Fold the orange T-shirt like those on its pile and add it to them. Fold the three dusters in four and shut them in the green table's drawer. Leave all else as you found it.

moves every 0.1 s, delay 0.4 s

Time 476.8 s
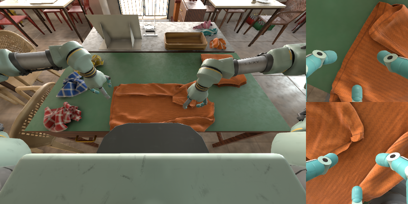C558 R555620327502600504512504401064t500460647i535520647m465520647e617537306 L433614339500599511541490591068t500542647i536479647m463479647e376543293 E500558

hold
hold
B499500500
B490499500
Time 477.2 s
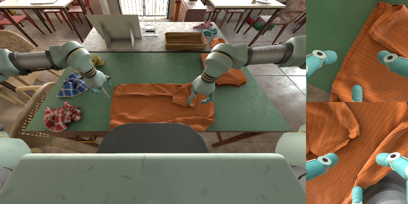C558 R557611327500600500510500400065t500459647i535520647m465520647e620532302 L433614339500599511541490591068t500542647i536479647m463479647e376543293 E500558

B476499499
B462498499
B457497499
B463497500
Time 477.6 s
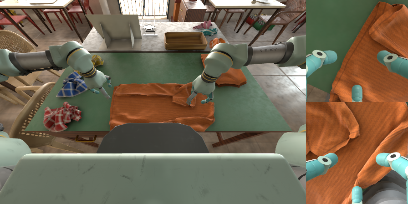C558 R557611326500600500510500400065t500459647i535520647m465520647e620532302 L433614339500599511541490591068t500542647i536479647m463479647e376543293 E500558

B478499500
hold
R499504511
hold
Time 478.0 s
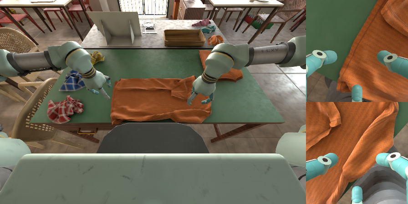C558 R557611326500600501510501400065t500459647i535520647m465520647e620532304 L433613338500599511541490591068t500542647i536479647m463479647e375543295 E500558

hold
hold
hold
hold
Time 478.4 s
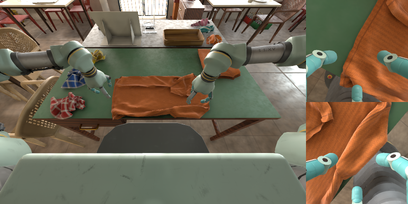C558 R557612327500600500510500400065t500459647i535520647m465520647e620532301 L433615339500600510541491591068t500542647i536479647m463479647e377543292 E500558

hold
hold
hold
hold
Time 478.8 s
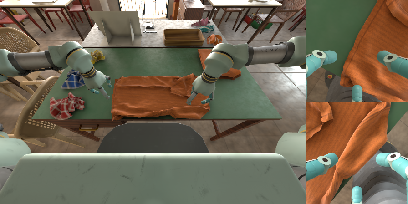C558 R557611326500600501510501400065t500459647i535520647m465520647e620532303 L433613339500599511541490591068t500542647i536479647m463479647e376543294 E500558

hold
R502502494501500500500 L503501489500498500500t500499500
R504507491502501501500t500501500i499499500m501499500 L507505481500495499500i499501500m501501500
R507513485503501501500t500505499i494496499m506496499 L512511468500491499500t500493499i491505498m509505498
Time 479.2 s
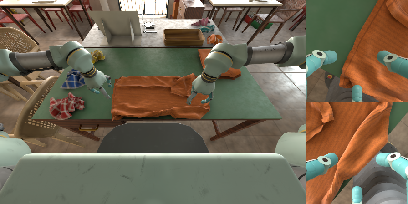C558 R557612327500600500510500400065t500459647i535520647m465520647e620532302 L433614339500599510541490591068t500542647i536479647m463479647e376543293 E500558

R509517480504502502500t500503500i498498500m502498500 L516514459501488499500t500496500i497502500m504502500
R510519477504502502500t500507499i491495498m508495498 L518516453501486499500t500493499i492505498m508505498
R510520477505502502500t500499500i499500500m501500500 L518516453501485498500t500485496i482510494m518510494
R510520479505501502500t500501500 L516516457500485498500t500497499i497502499m504502499
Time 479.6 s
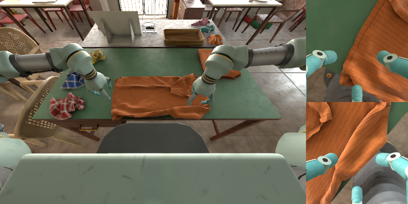C558 R558613325500600501509501400064t500460647i535520647m465520647e621533302 L435615336500599511538490592067t500541647i536479647m464479647e376544293 E500558

R509520482505501502500i500500501m500500501 L514517462500485498500t500491498i489506497m511506497
R507519485504502502500i501500500m499500500 L512517468500485498500t500503502i506497503m494496503
R505519487504502502500 L511517474501485498500t500500502i503498503m496498503
R504518490504502502500t500504500i495497499m505497499 L508516482501487498500t500500501i500500501m500500501
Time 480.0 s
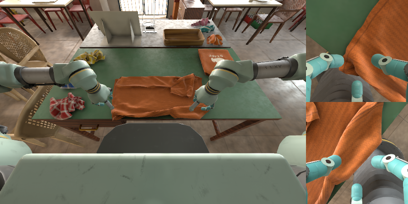C558 R561619319498600506507506400052t500464646i529517646m471517646e625538298 L440620322500599512524488596038t500529645i523487644m477487644e375548292 E500558

R502517494504501501500t500501500i499500500m501500500 L506516489500489499500t500501501i502499501m498499501
R501517496t500505499i494497499m506497499 L504516494500493499500
R500517497t500499500i502501500m498501500 L503516497
R500517498m498501501e498508504 L502516499
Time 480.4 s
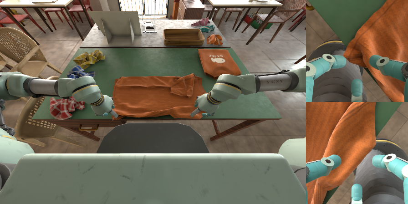C558 R563627314495599512505512401052t500465646i529517646m470517646e630545292 L444627311500599513505487599041t500529646i524486646m475486646e376556294 E500558

R500516499i503502501 L501516499
R500515499 L501516499
R500515499 L501516499e505507503
R500514499 L501515500
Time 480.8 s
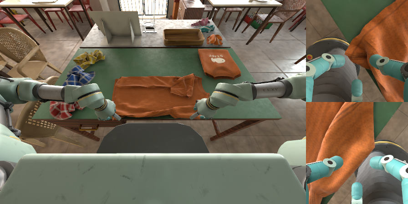C558 R563632313495599514505514401047t500468646i527516646m473516646e630548292 L446632310500599512499488599043t500530647i525485646m475485646e377559294 E500558

R500514499 L501514500
R499511499 L500512500
R499508499 L500510500
R500504499
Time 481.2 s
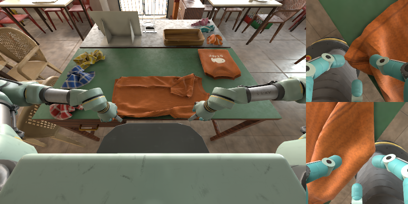C558 R563637313495599514505514401052t500466646i529517647m471517647e630551293 L446637310500599512499488599043t500530647i525485646m475485646e378563295 E500558

R500502499
hold
hold
hold
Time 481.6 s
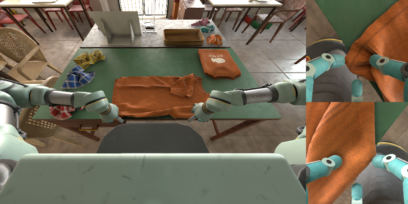C558 R563641313495599514505514401052t500466646i529517647m471517647e629553294 L446642310500599512499488599043t500530647i525485646m475485646e379565295 E500558

Rt500502500i498499500m502499500
Rt500508498i489493496m512493496 L500499500t500492498i491505497m509505497
Rt500517495i478487491m522487491 Lt500485494i482511492m518511492
Rt500521492i474485487m526485487 Lt500480492i476514488m524514488
Rt500512496i486492494m514492494 L500499500t500488496i486508494m514508494
Rt500503499i496498499m504498499 Lt500496500i496502500m504502500
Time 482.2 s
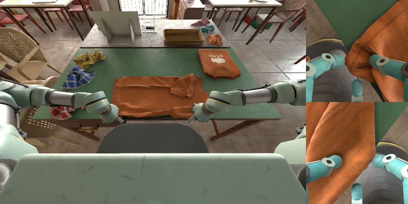C558 R563642313495599514505514401051t500466646i529517647m471517647e629554294 L446642310500599513499487599043t500530647i525485646m475485646e379566295 E500558

R500499500t500494504i508505506m492505506 Lt500501502i501498503m499499502
Rt500488506i516509508m484509508 L500499500t500502503i503497504m498498503
Rt500487505i517510507m483510507 Lt500503503i503497503m497498503
Li503498503m497498503
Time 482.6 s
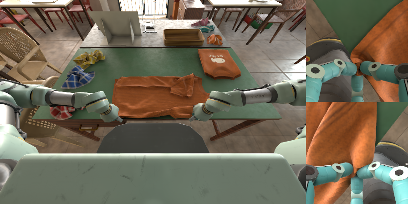C558 R563642313495599514505514401003t500486640i506504637m494503637e629554294 L446642311500599513499487599005t500513641i508496639m491496639e379566295 E500558

Rt500466502i490494496m510494496 Li503499502
Rt500489500i468481484m532481484 Lt500501501i502499502m498499502
Rt500500499i491494502m510495502 Li502499501m498499501
Rt500502498i512507504m488507504 Lt500501501i502499501m498499501
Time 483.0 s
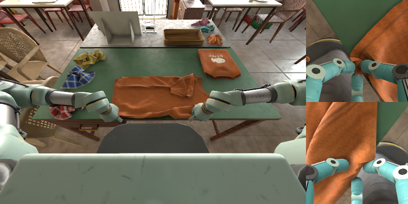C558 R563642314495599514505514401029t500475646i519511645m481511645e629554294 L446642311500599513499487599011t500515644i511494643m489494643e379565295 E500558

Rt500505499i517512506m483512506 Lt500503501i504498501m496498501
Rt500510500 Lt500506501i506497501m494496501
Rt500507499i491495498m509495498 Lt500506501i506497501m494496501
Rt500516495i474485488m527485487
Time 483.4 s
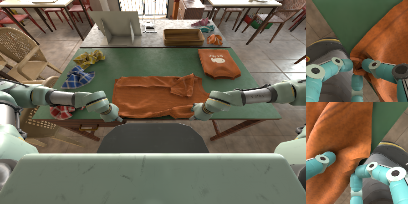C558 R563642314495599514505514401019t500459647i506501641m494501641e629554294 L446642311500599513499487599016t500517646i514492645m487493645e379565295 E500558

Rt500505500i503502500m497502500 Lt500502500
Rt500502501i509506502m490506502 L500499500t500499500i499500500m501501500
R500500500t500499502i514509505 Lt500496499i495502499m504502499
Ri499500501m501500501 Lt500491497i489506496m510506496
